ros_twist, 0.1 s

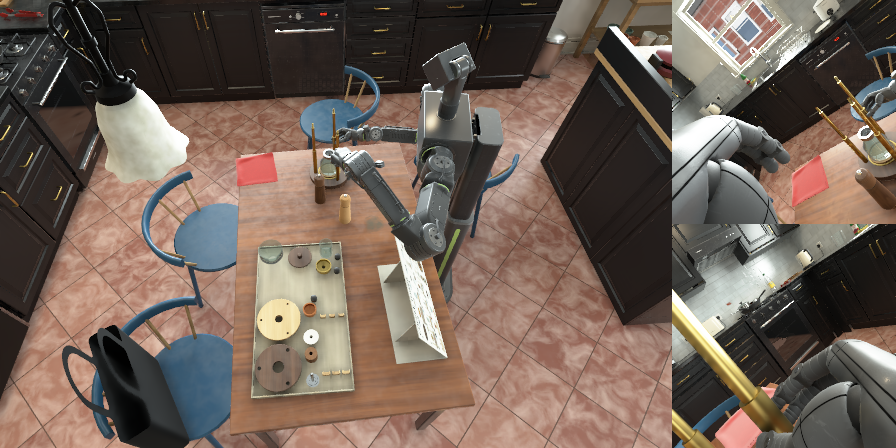R 486 -261 175, 71 67 -21, 69 -72 3, 14, tips 13 25 105, 19 51 105, 3 52 105, -10 50 102, -23 47 92. L 384 259 546, 13 -22 -97, -48 84 -26, 67, tips 13 1 105, 20 -79 105, 6 -79 105, -9 -34 55, -18 -33 50. Base. Camera 286 1180 1516, 8 -58 -81, -99 -13 0

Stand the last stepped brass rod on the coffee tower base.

right_twist: {linear: {x: -0.001, y: -0.003, z: -0.008}, angular: {x: 0.02, y: -0.09, z: 0.00}}
right_gripper: {position: 0.000}
right_thumb: {thumb_x: 0.000, thumb_y: 0.000, thumb_z: 0.000}
right_index: {index_x: 0.000, index_y: 0.000, index_z: 0.000}
right_middle: {middle_x: 0.000, middle_y: 0.000, middle_z: 0.000}
right_ring: {ring_x: 0.000, ring_y: 0.000, ring_z: 0.000}
right_little: {little_x: 0.000, little_y: 0.000, little_z: 0.000}
left_twist: {linear: {x: 0.000, y: 0.000, z: 0.000}, angular: {x: 0.00, y: 0.00, z: 0.00}}
left_gripper: {position: 0.067}
left_thumb: {thumb_x: 0.000, thumb_y: 0.000, thumb_z: 0.000}
left_index: {index_x: 0.000, index_y: 0.000, index_z: 0.000}
left_middle: {middle_x: 0.000, middle_y: 0.000, middle_z: 0.000}
left_ring: {ring_x: 0.000, ring_y: 0.000, ring_z: 0.000}
left_little: {little_x: 0.000, little_y: 0.000, little_z: 0.000}
cmd_vel: {linear: {x: 0.000, y: 0.000}, angular: {z: 0.00}}
